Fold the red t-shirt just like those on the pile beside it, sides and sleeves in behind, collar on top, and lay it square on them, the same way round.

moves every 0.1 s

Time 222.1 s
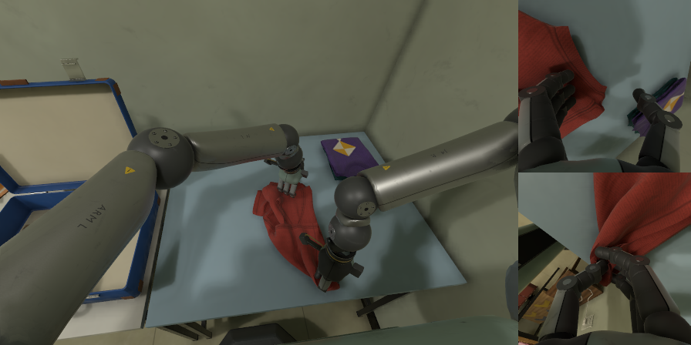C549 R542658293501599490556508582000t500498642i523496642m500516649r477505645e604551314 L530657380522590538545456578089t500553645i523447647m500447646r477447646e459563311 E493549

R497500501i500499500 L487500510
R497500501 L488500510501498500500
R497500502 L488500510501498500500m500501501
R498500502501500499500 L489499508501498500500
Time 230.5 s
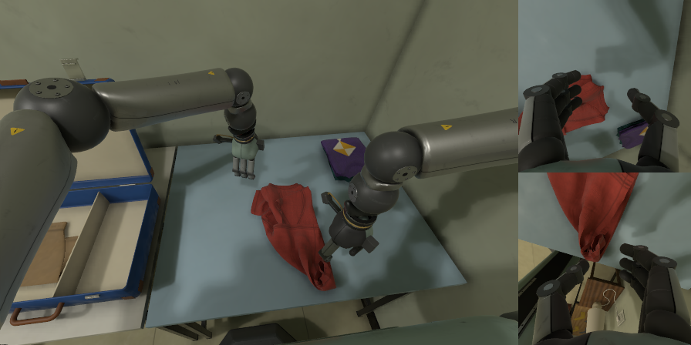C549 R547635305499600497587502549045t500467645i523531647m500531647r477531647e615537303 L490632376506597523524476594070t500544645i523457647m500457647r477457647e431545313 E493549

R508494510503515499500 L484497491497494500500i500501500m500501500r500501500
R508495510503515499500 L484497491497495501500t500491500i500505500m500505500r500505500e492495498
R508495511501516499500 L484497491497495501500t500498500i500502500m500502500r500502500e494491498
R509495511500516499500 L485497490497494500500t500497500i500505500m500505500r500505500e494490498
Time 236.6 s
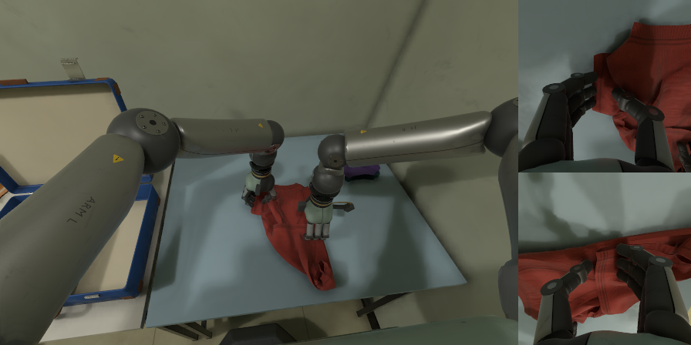C549 R539661333500600497503497400035t500473645i523526647m500526647r477526647e600552316 L498663360496600500599504484022t500520645i523481647m500481646r477481647e455556312 E493549

R500500500 L499501499
Rt500502500i500498500m500498500r500498500 L499502499t500499500i500501500m500501500r500502500
R499500499t500503500
R499500500t500508498i500496499m500496499r500496499 L498502499t500495499i500503499m500503499r500503499
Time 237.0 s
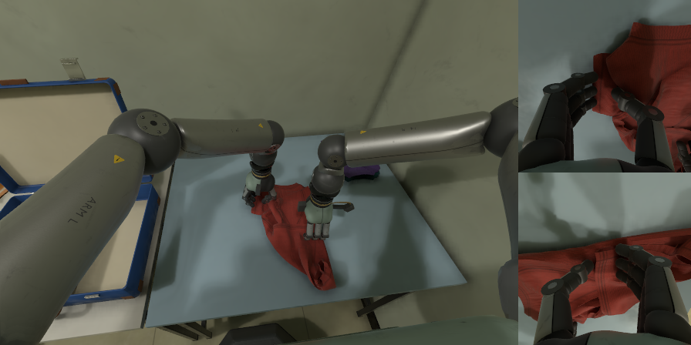C549 R539661333500600497503497400032t500475645i523524647m500524647r477524647e600553317 L499663360496600500599504484020t500519644i523482647m500481646r477482647e455556312 E493549

Rt500512497i500494499m500494499r500494499 Lt500492498i500505499m500504499r500505499
Rt500509497m500495499
Rt500506498m500496499 Lt500494498i500504499m500504499r500504499
Rt500503500i500497500m500497500r500497500 Lt500496499i500503499r500503499
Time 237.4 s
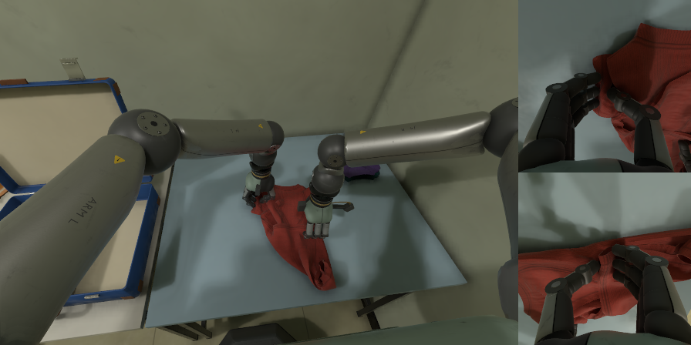C549 R539661333500600496503496400017t500484642i523519646m500519645r477519646e600553316 L498663360495600500599505484009t500512642i523486645m500485645r477486646e455556312 E493549

hold
Rt500502500i500498500m500498500r500498500 Lt500499500m500501500r500501500
R499499500t500503500i500497500m500497500r500497500 Lt500498500i500502500m500502500r500501500
Rt500504499i500496499m500497499r500497499 Lt500496499i500503500m500503500r500503500
Rm500497500
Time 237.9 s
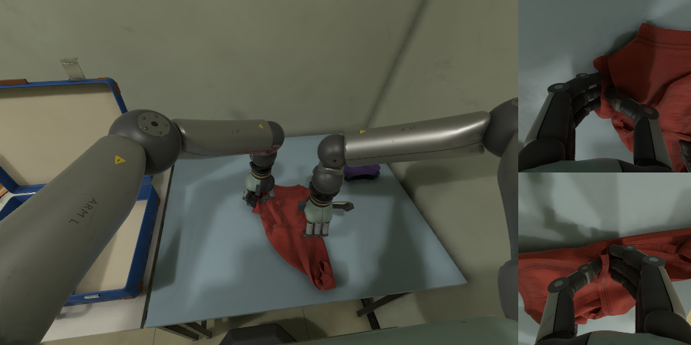C549 R539661333500600497503497400011t500487642i523515645m500515645r477516645e600553316 L498663360495600500599505484003t500509642i523489645m500488645r477489645e455556312 E493549

Rt500504499i500497499m500497499r500497499 Lt500496499i500503500m500503500r500503500
Rt500505499i500497500m500497500r500497500
R499499500t500506498i500496499m500496499r500496499 Lt500497500i500502500m500503500r500502500
Rt500509497i500494499m500494499r500494499 Li500502500
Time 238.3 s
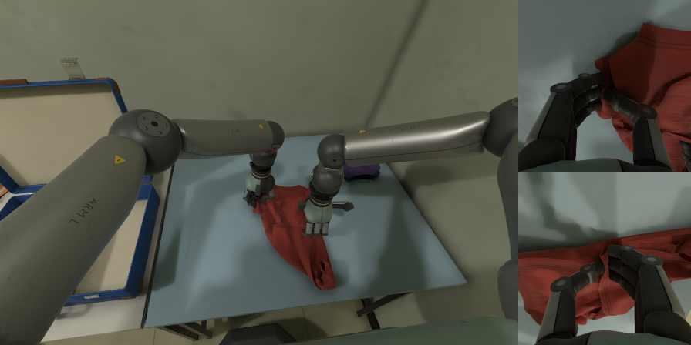C549 R539661333500600497503497400003t500492641i523512645m500512645r477512645e600553316 L498663360495600501599505484000t500507642i523491645m500489645r477491645e455556312 E493549

L500500499r500502500
Rt500506498i500496499m500495499r500496499 Lt500497499i500502500m500504499
Ri500497500r500497500 Lr500502500
R500499500t500507497i500497499m500493498r500496499 Lt500496498i500502499m500505499r500502499
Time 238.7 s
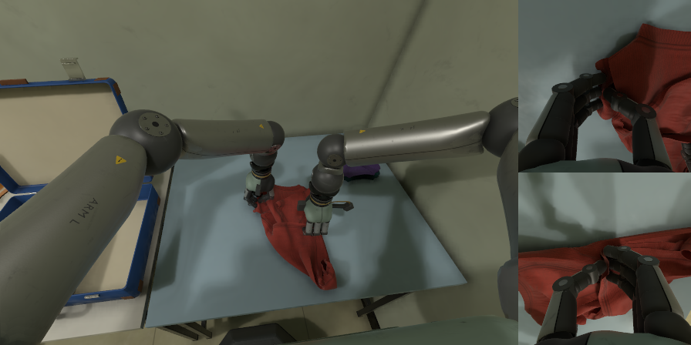C549 R539661334500600497503497400000t500494641i523507644m500512646r477507644e600553317 L498663360495600501599505484000t500507642i523493645m500489646r477493645e456556312 E493549

Rt500509496i500496499m500491497r500496499 Lt500495498r500502499
R499499500
Rt500511495i500496499m500490497r500496499 Lt500493497i500503499m500506498r500503499
Rt500514493i500495499m500488496r500495499 L500501498t500486493i500506498m500510497r500506498
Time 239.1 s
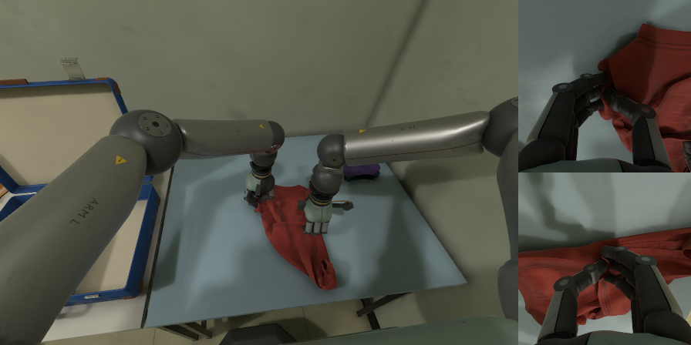C549 R539661334500600497503497400000t500495641i523504643m500513646r477503643e600552317 L498663360495600501599505484000t500506642i523495644m500489646r477495644e456556312 E493549

Rt500514492m500487495 Lt500484491i500507497m500512496r500507497
Rt500514492i500496499m500485495r500496499 Lt500484491r500506497
R500500500t500514492 Li500504498m500514495
Ri500498499m500484495 Lr500503499
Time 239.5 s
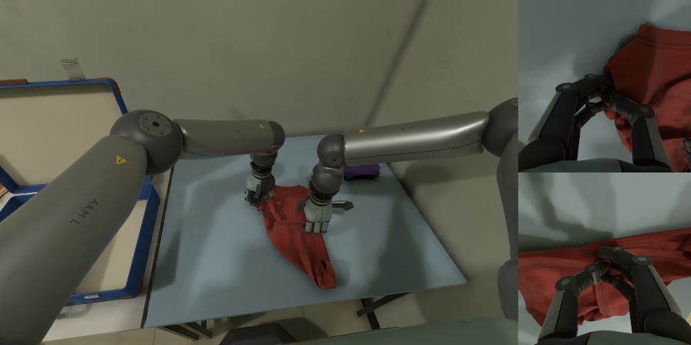C549 R539661334500600497503497400000t500497641i523500642m500514647r477500642e600553317 L499663360495600501599505484000t500505642i523500642m500488646r477500642e456556312 E493549

R499499499t500514492r500498499 Lt500485491i500502500
Rm500483494
Rr500498499
Ri500499500m500482493 Lt500484491
Rt500513492 Li500502499m500515495
L498500498
R499495499i500499500 L494494497
R499491499 L490488497500500499500
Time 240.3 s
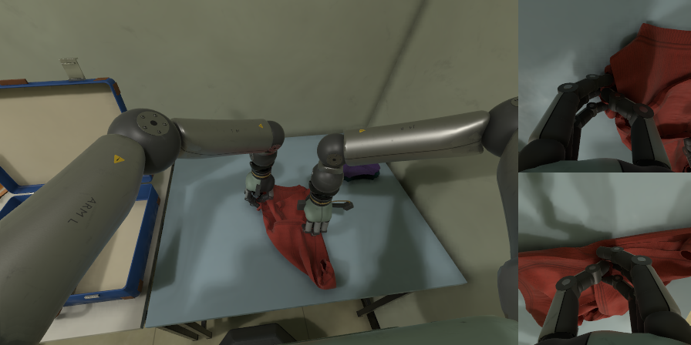C549 R539660334500600496503496400000t500498641i523498642m500515648r477499642e599552316 L498662360495600500599505484000t500503641i523502642m500487647r477502642e454555312 E493549

R498488498 L487485497500499497500m500517494r500502500
R498487496500501500500 L487485496500497496500i500501500e473495503
R498486496501502500500 L487487495500496494500t500486492e468496503
R498486496502503500500 L487489496500495493500i500501500
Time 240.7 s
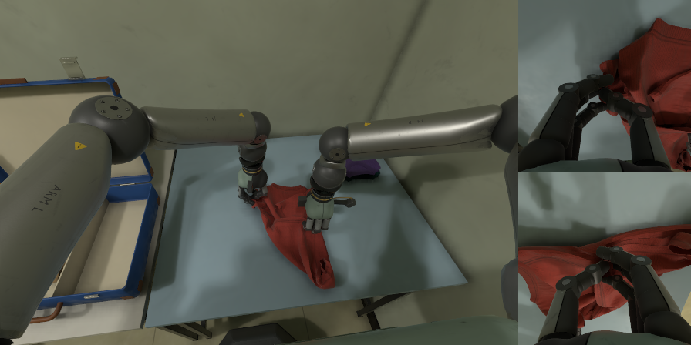C549 R539655333500600497501497400000t500498641i523498642m500515648r477499642e601549316 L493656359501600501599499487000t500501641i523503641m500486648r477503642e442551313 E493549

R496487496502503500500r500499500 L487491497500494492500m500519493r500502499
R496488495501503500500 L489494496500495492500i500501500
R496489495501503500500 L491496496500495493500t500487492i500501500
R497491495501503500500t500514492 L494497497500496494500m500520492
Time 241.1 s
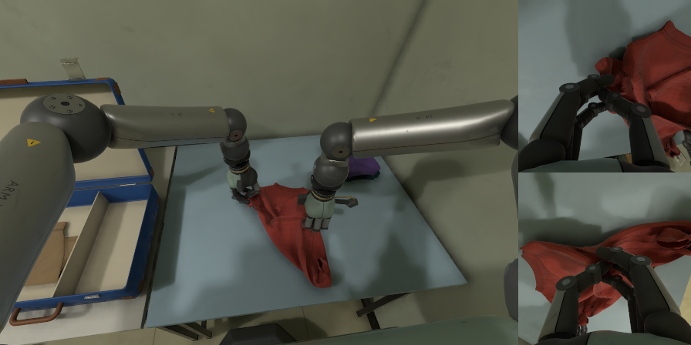C549 R538650331500600499497499400000t500498641i523498642m500515648r477498642e602547315 L489654358512599501599488495000t500499640i523504641m500485648r477504641e428551313 E493549

R498494497 L496498498i500501500
Rm500481493r500499500 L498499499500499499500m500521492
Ri500499500 Lr500501500
Lt500490494i500501500
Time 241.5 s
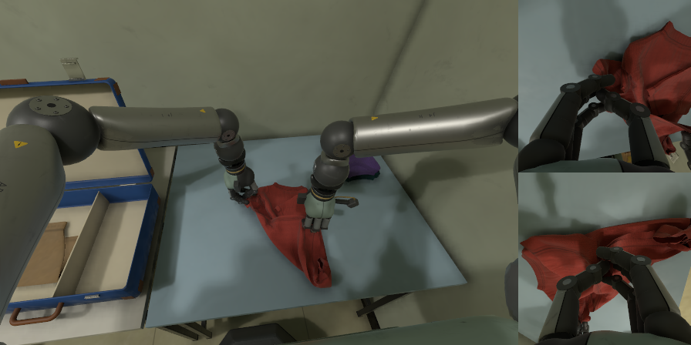C549 R537649331500600500495500400000t500499641i523497642m500515648r477498642e602547315 L488654358515599502599485498000t500496639i523505641m500486649r477504641e425551312 E493549

Lr500501500
Rr500499499 Lr500501500
Li500501500
Lt500490494r500501500
Rr500499500 Lm500521491
Rm500480492
Lr500501500
R497496497500502500500 L498498499500499499500t500490494
R494490495500505500500 L494496499500497499500
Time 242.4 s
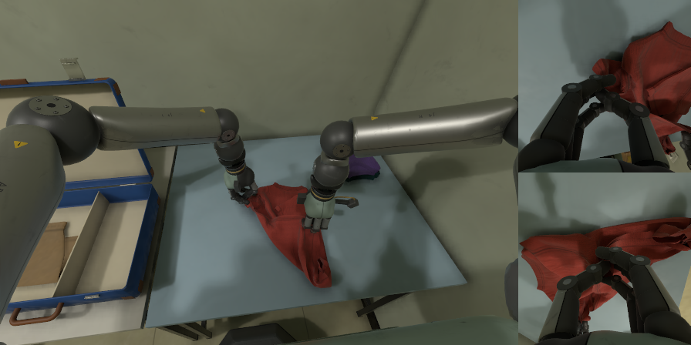C549 R537648331500600500494500400000t500499641i523497642m500515648r477497642e602547315 L487654358515599502599485498000t500496639i523506641m500485649r477506642e424551312 E493549

R492485494500508499500 L491495499500496498500
R490483493501510499500e491486504 L489495499499495497500i500501500m500522492
R488482492501511500500e491481503 L488495499499494497500
R487482491500512500500e490481503 L487495499499494498500t500490494m500522491
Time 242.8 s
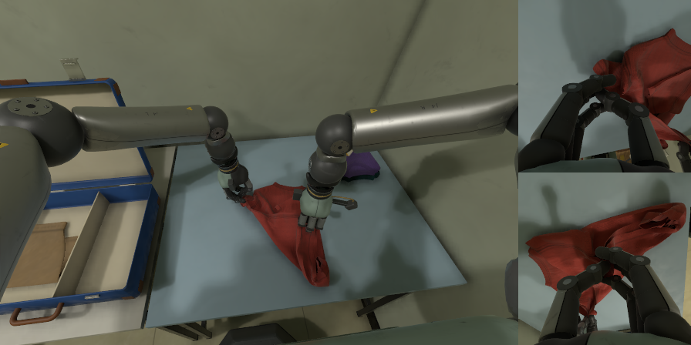C549 R533641328500600500480500402000t500499641i523497642m500515648r477496641e599541316 L483652358519598502598481506000t500496639i523507641m500486649r477506642e418551311 E493549

R486483489500513500500e487484504 L487494500499493497500t500489494m500522491r500501500
R485484489500513499500e484482505 L487494500499493497500
R484486489500513499500e482483505 L486495500499493497500m500523490
R483486488500514499500 L485495500499492497500t500489493i500501499r500502499
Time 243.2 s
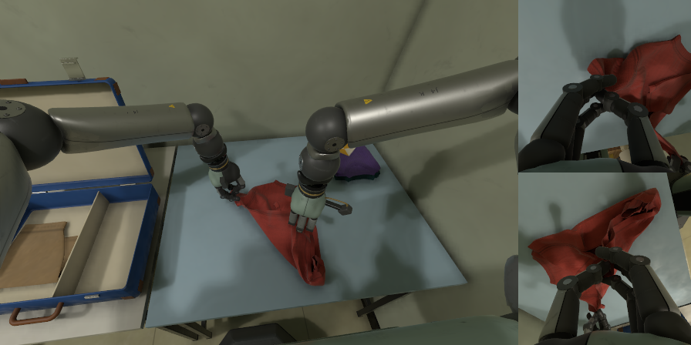C549 R526634323501600500461501408000t500499640i523497642m500515648r477496641e593533318 L478649358522597503596477516000t500495639i523507641m500485650r477507642e411551309 E493549

R482487487500514499500e481490506 L485495501499492497500
R482488487500514499500e477485505 L486495501498493497500
R482489487501513499500e476481503 L486496501498493498500i500501500
R482490486501512499500e477487503 L486496501498493498500
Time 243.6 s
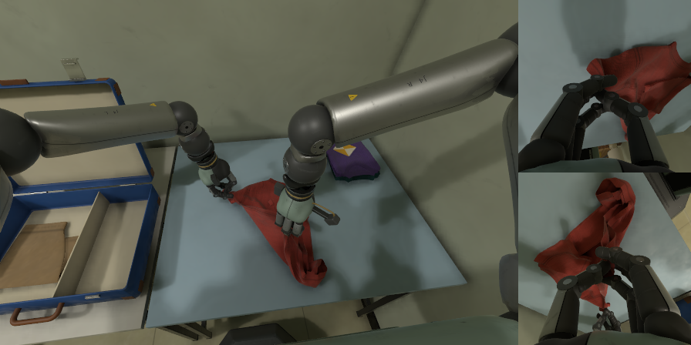C549 R519630318502600501442502418000t500500640i523497642m500516648r477496642e583526320 L472648359526596503592474528000t500495639i523508641m500485650r477508641e405551306 E493549

R483492487500512499500e479495504 L487496502499493498500m500524490
R483493488500512499500e480498505 L488496503499494498500t500489493
R485495489500510499500 L490497502499494498500
R486496490500509499500e480495502 L491498502499495499500
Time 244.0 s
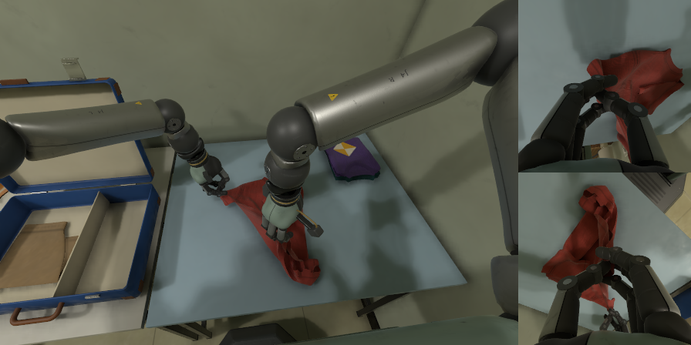C549 R512627313504600500429503429000t500500640i523497642m500516648r477496642e574524321 L466647361529596504588472538000t500495640i523508641m500485650r477508641e400552304 E493549

R490497492501507499500e483492500 L493498501499497499500t500488493i500501500
Lr500501500
Lt500488492m500525489
R501500499 Li500501500m500526489
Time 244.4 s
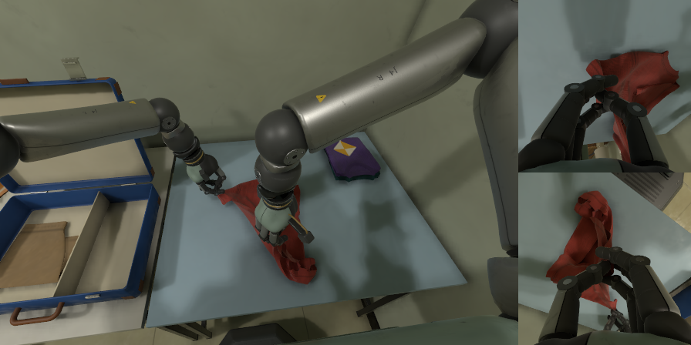C549 R509626311505600501425505434000t500500640i523497642m500516648r477496642e570522321 L465646361530595504587471540000t500494640i523509641m500485650r477509641e399552303 E493549

Lt500488492r500501500
hold
L500500498t500487492i500501500m500527489r500501500
R501499499 Lr500501500
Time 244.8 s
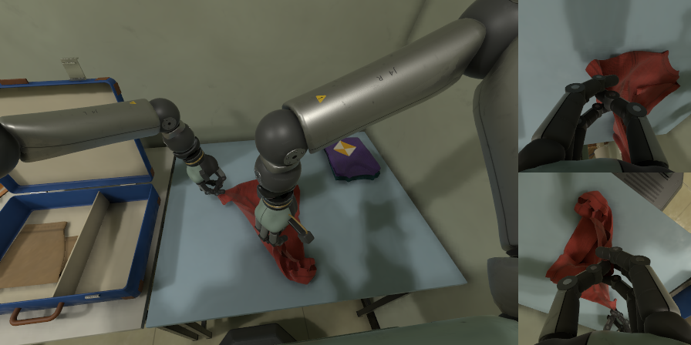C549 R509626311505600501425504434000t500500640i523497642m500516648r477496642e570522321 L465646361530595504587471540000t500494641i523510641m500484651r477510641e399552303 E493549

Li500501500
L501499499t500486491i500501500r500501500
hold
hold
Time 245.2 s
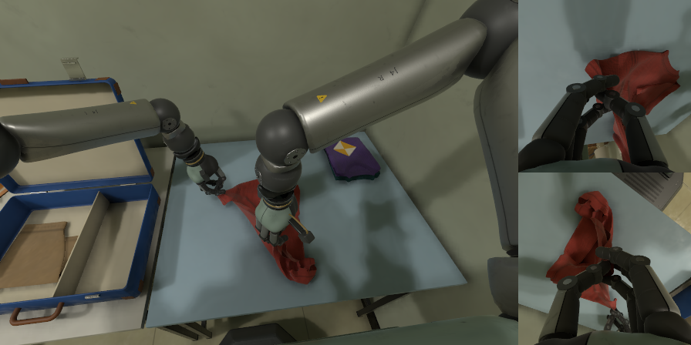C549 R509626311505600501425504434000t500500640i523497642m500516648r477496642e570522321 L465646361530595504587471540000t500495641i523511641m500484651r477511641e399552303 E493549

R497501496500502500500 L500500499500499500500m500529488
R494502492500505500500 L499500498500498499500r500501500
R492503490501506499500 L499500498500498498500
R491503490501507499500 L498500498500499497500
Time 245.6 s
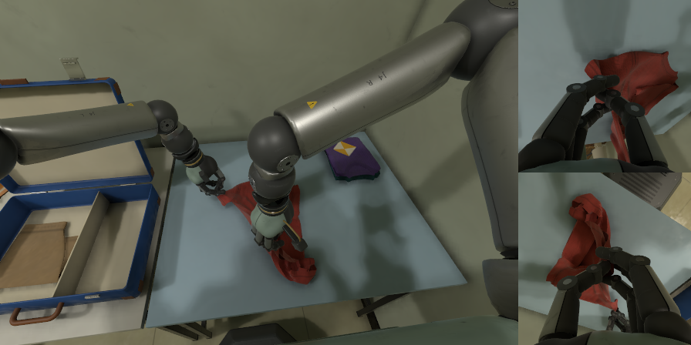C549 R506628308506600501421505439000t500500640i523497642m500516648r477496642e567523322 L465647361531595504585470542000t500495642i523511641m500484652r477511641e398553303 E493549

R490504490501507499500 L499501498499499497500i500501500
R490506489501508499500 L499502498499498497500
R490508488501508499500 L499502498500498497500
R489508488501508499500 L498502497500498497500
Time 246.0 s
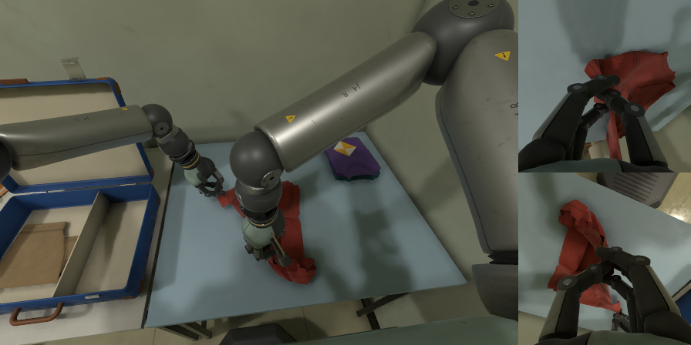C549 R502631303508600501414507449000t500500640i523497642m500516648r477496642e559525324 L464648360536593504583466544000t500495642i523512641m500484652r477511641e395554301 E493549

R488509488501509499500 L498503496500498497500
R488510488501509499500 L499504496500498496500
R488511489501509499500e478508501 L499504496500498496500
R488512489501509499500e475502498 L499504496500498497500
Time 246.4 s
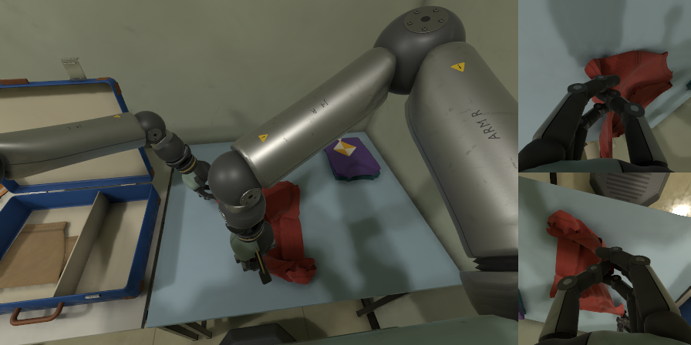C549 R496636299510599501408510462000t500500640i523497642m500516648r477496642e549529324 L463650359541591505580462547000t500495642i523512641m500484652r477511641e392557299 E493549

R488514488501508497500e470499496 L498505496499498497500
R488515489500508496500e470505496 L498505496499498497500
R487516490500508496500 L498505496500498498500
R487518490500508497500 L499506496500499498500
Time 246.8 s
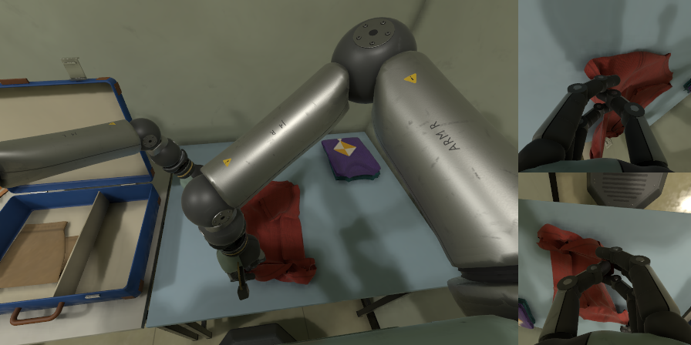C549 R490643294516599500405515474000t500500640i523497642m500516648r477496642e535531323 L462653358544590506577459550000t500495642i523512641m500484652r477511641e389560297 E493549

R489519491500508497500 L499507496500499498500
R490518492500507497500 L499507496500499499500
R491517493500505497500i500499500 L499507495499499499500
R493517494500504498500 L499507494499498499500
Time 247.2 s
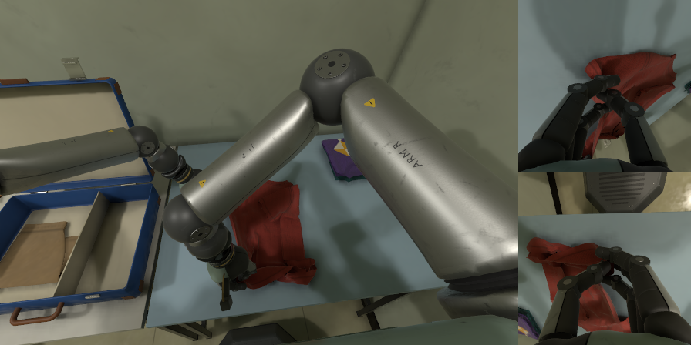C549 R486651291521598497404520483000t500500640i523496642m500516648r477496642e526539321 L461656356546589505575458551000t500495642i523512641m500484652r477511641e388562296 E493549

R494517495501504499500 L499507495500498499500
R495516496501503499500 L500507496500499499500t500485489
R496514496501502499500 L500506496
R497512497t500513493 L500505496500499499500
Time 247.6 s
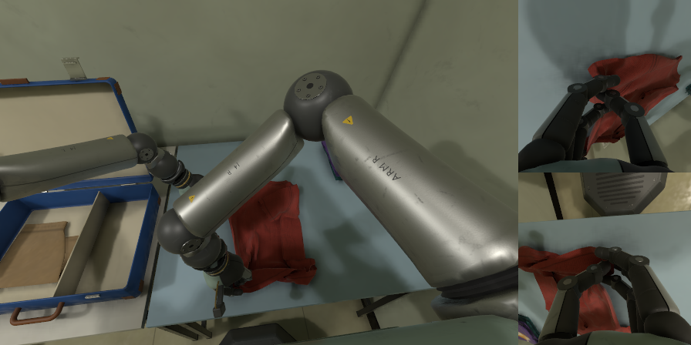C549 R483658289523597497403522487000t500500640i523496642m500516648r477496642e521545320 L461659355547588506573457553000t500494642i523512641m500483652r477511641e387564294 E493549

R498507498501501500500 L500503497
R500502499e501507501
Rt500513492m500478492r500499500e503505502
hold
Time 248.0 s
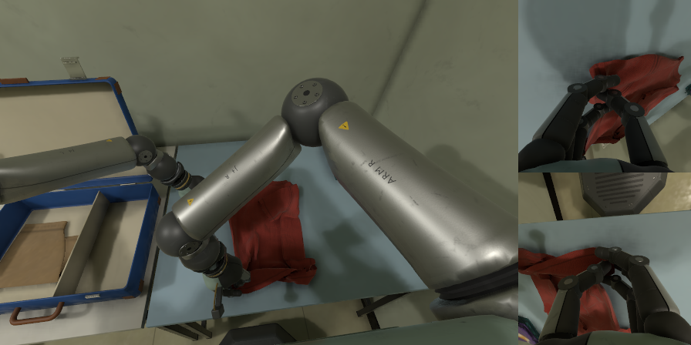C549 R483659289523597498403522488000t500501641i523496642m500516649r477496642e520548320 L461660354548588506573457553000t500496642i523512641m500484652r477511641e386565294 E493549

Rt500513492
Ri500499500
Rr500499500
L502499499
Rt500514492
Rm500477491
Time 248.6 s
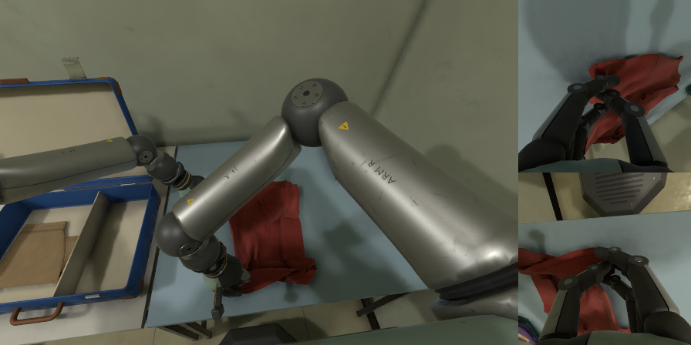C549 R483659289523597498403522488000t500501641i523495642m500516649r477495642e520548320 L461660354548588506573457553000t500494642i523512641m500484651r477511641e386565294 E493549

Rr500499499
Ri500499499
Rm500476491
Rr500499500
Lt500486490m500527488
Rt500508494i500503501m500480492r500503501 L500499499t500492495i500495501m500523490r500495501
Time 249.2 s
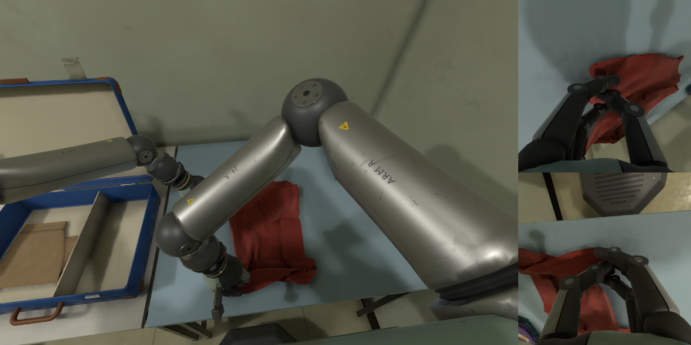C549 R483659289523597498403522488000t500501641i523495641m500516649r477495642e520548320 L461660354548588506573457553000t500495642i523512641m500485651r477511641e386565294 E493549

R499499499t500499500i500508504m500485495r500507503 L498498499t500500499i500491504m500519493r500492504
Rt500489503i500515505m500493497r500514505 L498498499t500509502i500484505m500511495r500485505
R499499499t500490504i500510504m500491497r500510504 L498498499i500490505m500514495r500490505
R499499499t500487504i500510503m500495497r500510503 L498498498t500510502i500491503m500509496r500490503
